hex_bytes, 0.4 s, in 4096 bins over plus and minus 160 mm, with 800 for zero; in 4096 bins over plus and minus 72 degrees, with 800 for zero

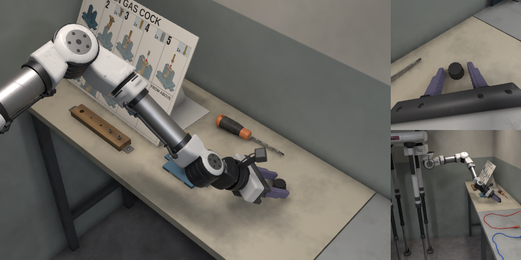R 186 1004 858, 77 57 28, 35 -1 -94, 50. Base. Camera 1025, 0 69 72, 100 1 0

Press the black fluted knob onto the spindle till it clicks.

7F47FD83D800800800E9B800800800
